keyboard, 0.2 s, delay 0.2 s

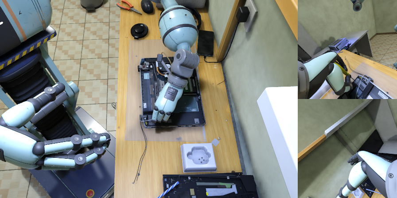R -104 322 184, 69 32 65, 67 8 -74, 96, tips 15 -12 123, 21 106 124, 4 106 125, -13 107 122. L 34 735 415, -21 98 -5, 33 12 94, 6, tips 18 -32 106, 18 -62 108, 6 -43 74, -10 -40 66. Camera 814, 1 84 55, 100 -1 0

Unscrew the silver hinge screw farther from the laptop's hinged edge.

L> e1 x1
